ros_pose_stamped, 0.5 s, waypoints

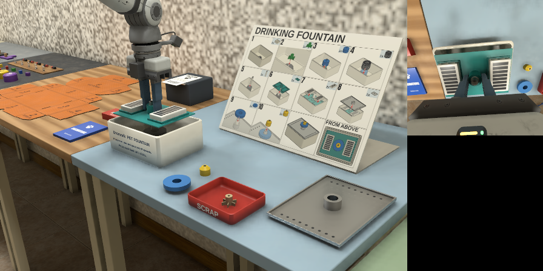R 634 252 116, -1 0 -100, 19 -98 0, 29. Camera 150 -690 444, 52 77 -37, 82 -57 -6
pose: {position: {x: 0.6336, y: 0.2515, z: 0.1162}, orientation: {x: 0.995, y: 0.097, z: -0.005, w: 0.001}}
gripper: {position: 0.0289}

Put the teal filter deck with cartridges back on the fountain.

pose: {position: {x: 0.6335, y: 0.2518, z: 0.1039}, orientation: {x: 0.995, y: 0.097, z: -0.005, w: 0.001}}
gripper: {position: 0.0000}
